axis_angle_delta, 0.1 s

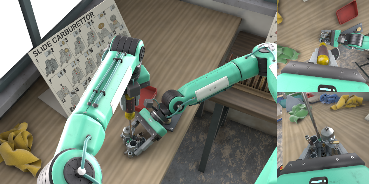R 561 -60 20, 26 85 -47, 96 -29 -1, 75. L 557 -58 248, -2 1 -100, -45 -89 0, 31. Base. Camera 139 433 1053, 40 -51 -76, -79 -61 -1

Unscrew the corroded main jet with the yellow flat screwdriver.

right position: 0.0 0.0 0.0; rotation: -0.22 -0.95 -0.21 0.3; gripper: 6.5
left position: 0.0 0.0 0.7; rotation: 0.01 0.00 -1.00 7.4; gripper: 0.0
base: 0.0 0.0 0.0
